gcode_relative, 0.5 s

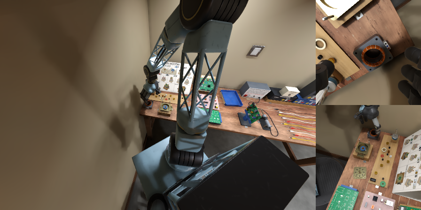R 566 -79 156, 9 2 -100, -18 98 1, 106, tips 0 -66 176, 30 63 178, 0 63 178, -30 63 178. Base. Camera 5 167 836, 53 -29 -80, -49 -87 0

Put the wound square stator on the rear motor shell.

G91 G1 X18.4 Y16.1 Z-12.1 A0.0 B-1.4 C31.7 S105.4
